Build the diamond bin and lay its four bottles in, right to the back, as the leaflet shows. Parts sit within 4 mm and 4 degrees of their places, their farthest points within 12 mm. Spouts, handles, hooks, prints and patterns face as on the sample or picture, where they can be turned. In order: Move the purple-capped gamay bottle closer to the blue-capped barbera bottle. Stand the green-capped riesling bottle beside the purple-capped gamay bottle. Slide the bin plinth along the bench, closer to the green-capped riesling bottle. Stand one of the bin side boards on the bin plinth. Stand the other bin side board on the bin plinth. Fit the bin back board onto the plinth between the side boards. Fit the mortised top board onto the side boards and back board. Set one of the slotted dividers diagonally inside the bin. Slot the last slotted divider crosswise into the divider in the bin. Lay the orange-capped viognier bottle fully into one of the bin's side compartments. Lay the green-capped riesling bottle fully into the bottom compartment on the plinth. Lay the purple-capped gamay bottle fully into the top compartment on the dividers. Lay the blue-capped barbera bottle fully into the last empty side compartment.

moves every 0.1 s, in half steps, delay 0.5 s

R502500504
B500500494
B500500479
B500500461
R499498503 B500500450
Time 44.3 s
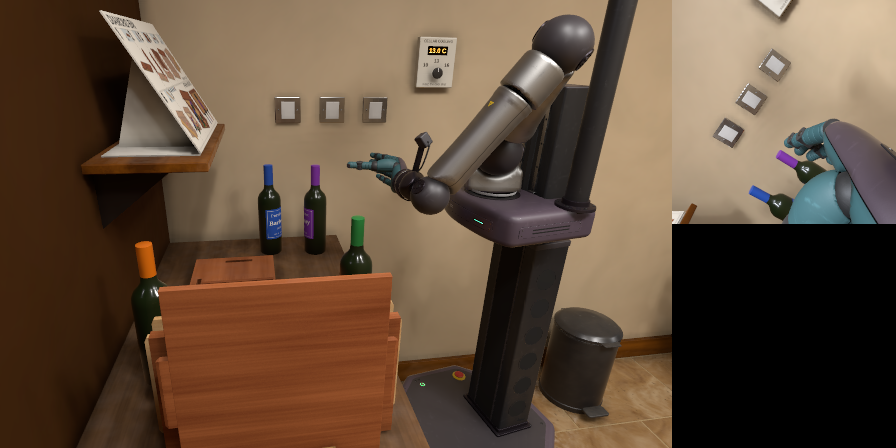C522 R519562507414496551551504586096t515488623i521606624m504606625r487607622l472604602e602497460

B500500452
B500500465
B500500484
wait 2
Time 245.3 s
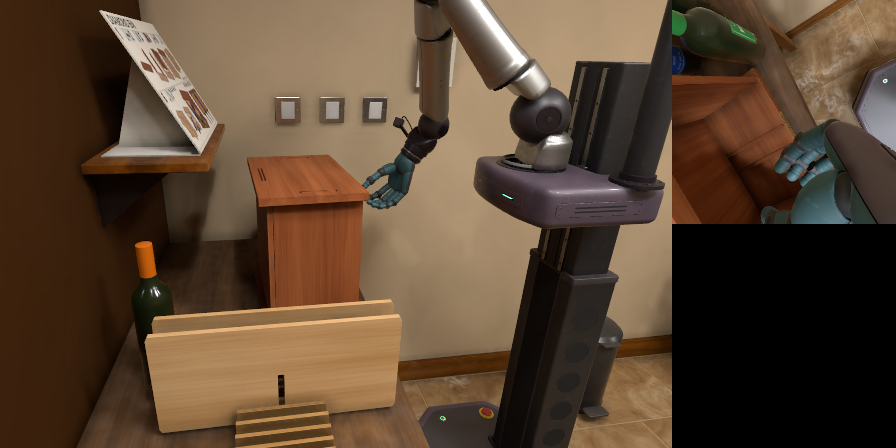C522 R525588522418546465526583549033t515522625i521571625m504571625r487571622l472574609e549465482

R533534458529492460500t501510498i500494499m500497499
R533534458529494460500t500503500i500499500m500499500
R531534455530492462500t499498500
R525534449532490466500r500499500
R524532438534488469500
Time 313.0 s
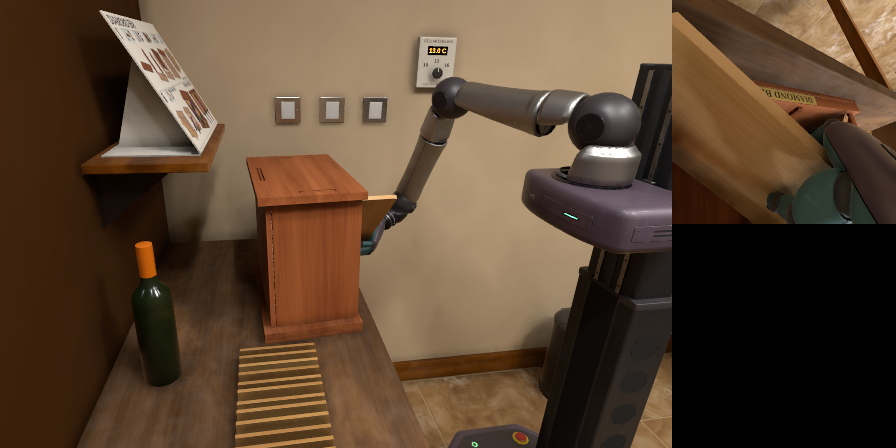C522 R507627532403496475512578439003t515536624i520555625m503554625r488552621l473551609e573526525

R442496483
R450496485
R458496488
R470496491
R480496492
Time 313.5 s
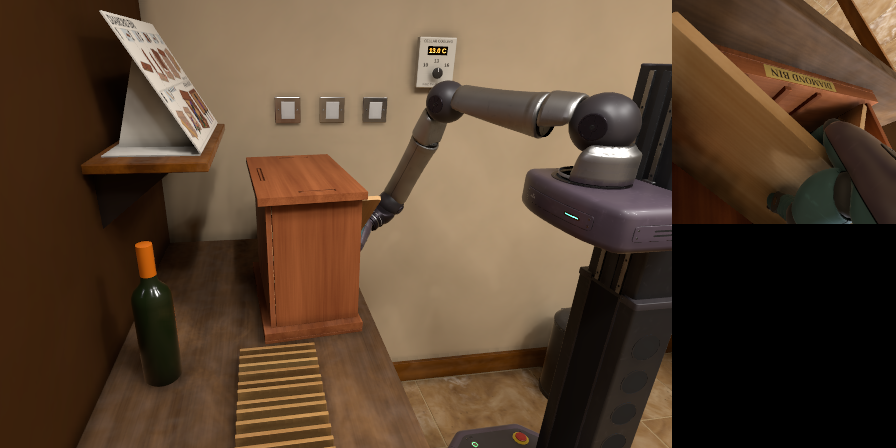C522 R496627529403496475513578439003t515536624i520555625m503553625r488552621l473551609e569528521

hold
hold
hold
R488496495
R486496494t504543475l500499500
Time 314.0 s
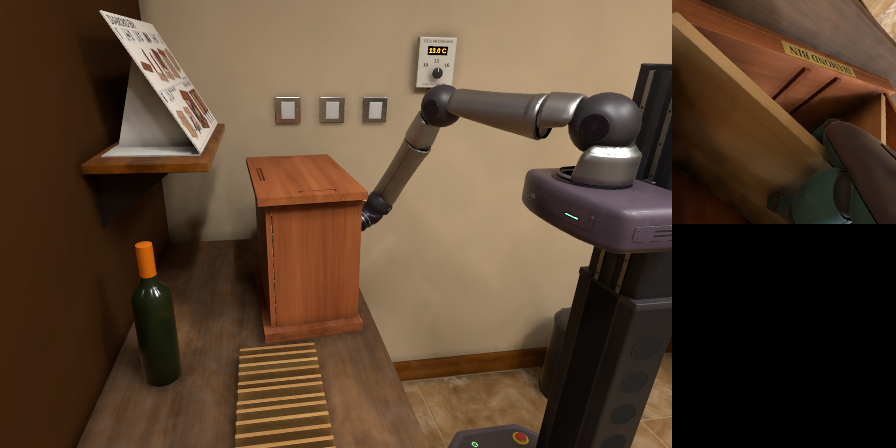C522 R489627527403497475513578439003t515536624i520555625m503554625r488552621l473551609e566530518

R480496492
R478496493
R478496491
R478496491
R478496491
R478496491
R478494491
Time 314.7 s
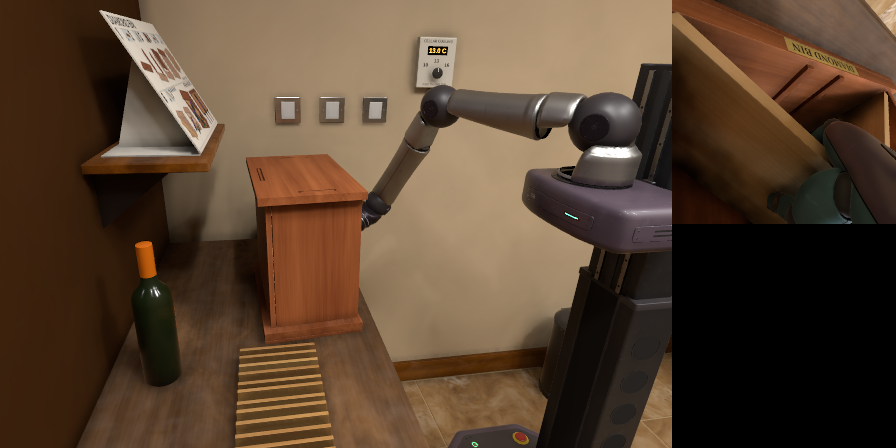C522 R488627527403497475513578439003t515536624i520555625m503553625r488552621l472551609e565530518

R478496493
R499498498t507544474m502489494r500495498
hold
hold
R498498496
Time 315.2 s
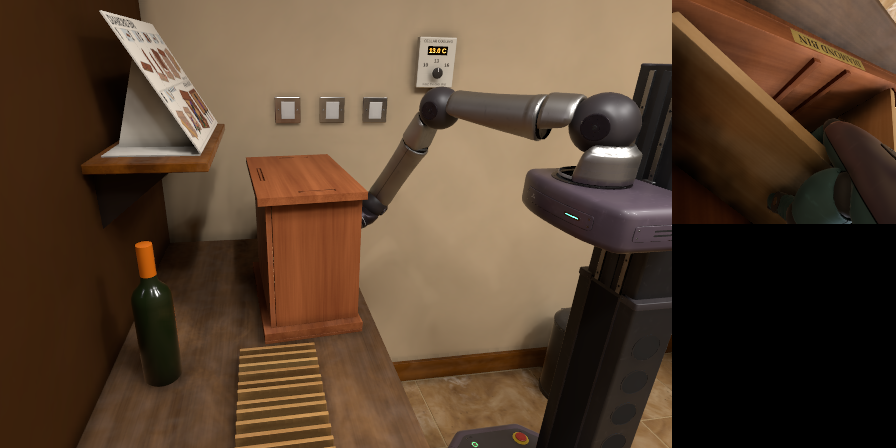C522 R486627526403497475513578439003t515536624i520555625m503553624r488552621l472551609e564531517

hold
Rr501494497
hold
R498496496
R500496496500500500500t504534484i499481491m501491496r501495498
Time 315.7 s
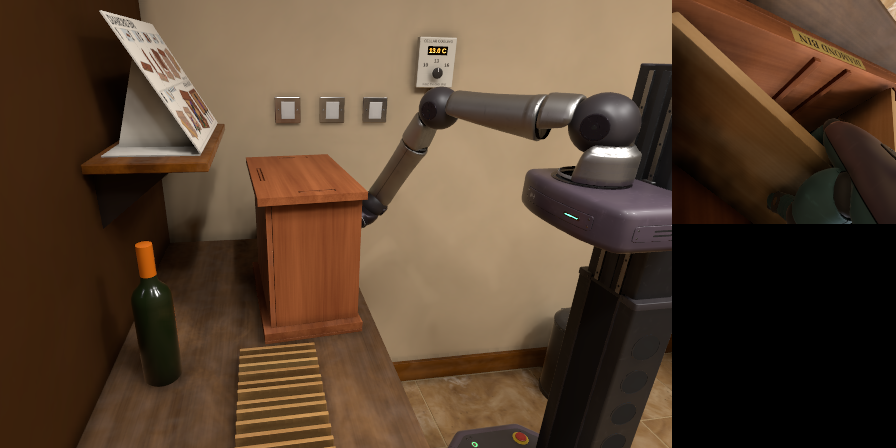C522 R485627526403496475513578439003t515536624i520555625m503554625r487552621l472551609e564531517

Rt501513496i500493498m500497499r500498499
Rt500499500i499501500m500501500r500501500l500501500
R499496498t499497500i498503500m500503500r500503500l500503500
Rt500496499i499505499m500505499r500505500l499506501
Rt500487499i500515499m500515500r499520501l499518500
Rt500489500r501515500l500515500
Rt500493500i501509500l501513499
Ri501502500m501503500l501507500
Rt500501500i500499500m501500500l500504500
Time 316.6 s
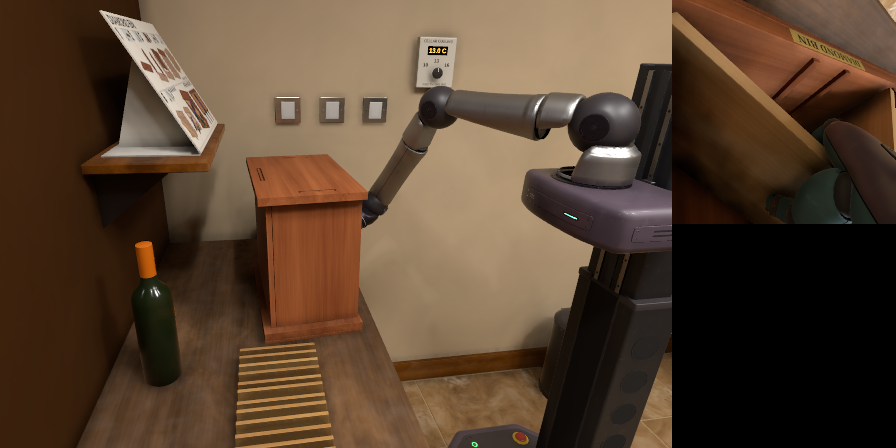C522 R486627526403497475513578439008t515534624i520557626m503556625r487554622l472552609e564531517

R504498498
R522498502
R543498509
R572498517
R593498524t500499500i500501500m500501500r500501500l500501500
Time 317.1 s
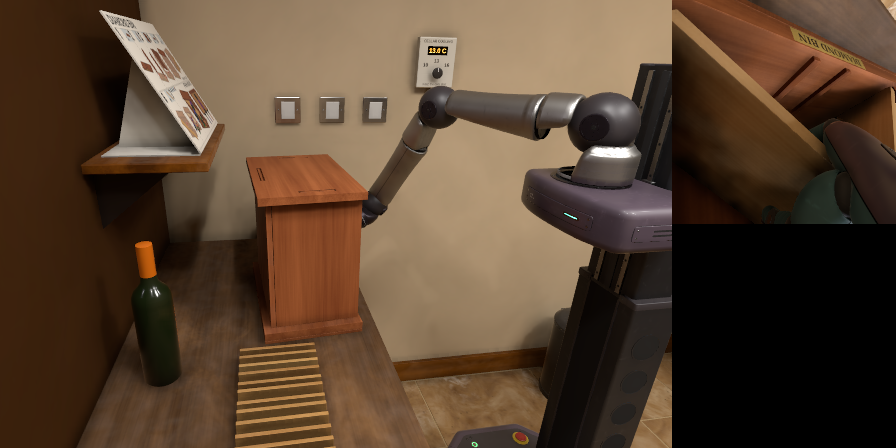C522 R485627526403496475513578439033t515523624i521571625m503570625r488570621l473571609e564531517

R608496525502498499500
R612486521503498501500t500497500i500503500m500504500r500504500l500503500
R598456503507494501500l500503500e532434519
R583424482512490501500t500494500i500506500m500506500r500506500l500506500e524402503
R565396464516486501500e516374483
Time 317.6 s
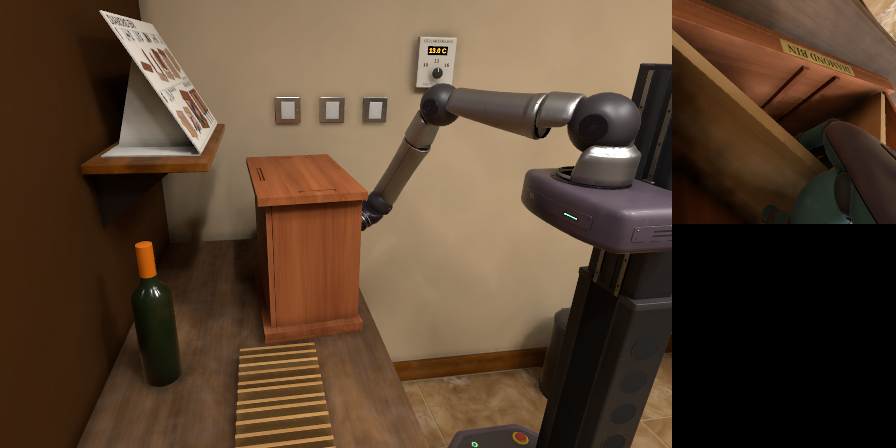C522 R491626528403496475513578439031t515524624i521570625m504570625r488570621l472573609e566529519

R553382455518484500500t500494500i500506500m500505500r500506500l500506500e512364467
R549378450520482499500t500495500i500505500m500505500r500505500l500505500
R546376449521480501500t500494500i500505500m500505500r500505500l500505500
R543376448523478501500t500494500i500506500m500506500r500505500l500505500
R540376446526478502500t500495500r500505500
